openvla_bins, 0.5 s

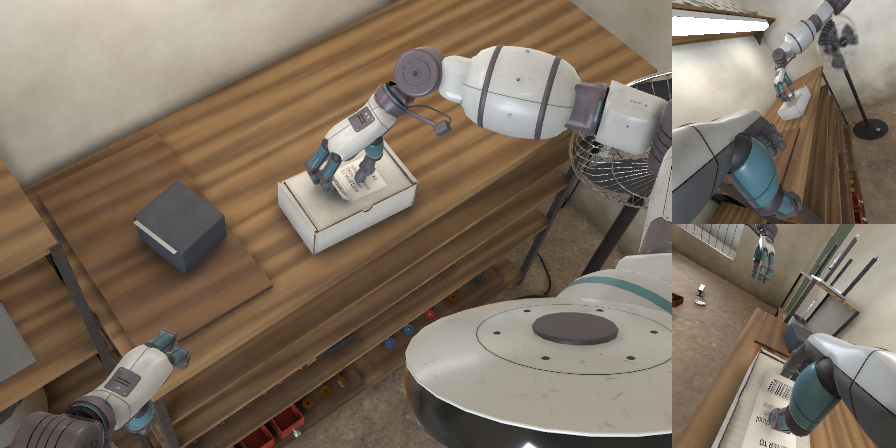R 13 -83 1487, -17 58 80, -89 25 -37, 47, tips 22 21 153, 30 87 154, 6 90 154. L -259 247 1203, 4 32 95, -38 88 -28, 76, tips 21 -10 153, 30 -106 155, 6 -106 155. Base. Camera 2158, 5 -54 -84

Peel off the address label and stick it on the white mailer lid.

128 127 126 128 128 128 102 128 126 128 128 130 128 128 129 128 128 128 128 128 128 128 161 128 128 128 128 128 128 128 128 128 128 128 128
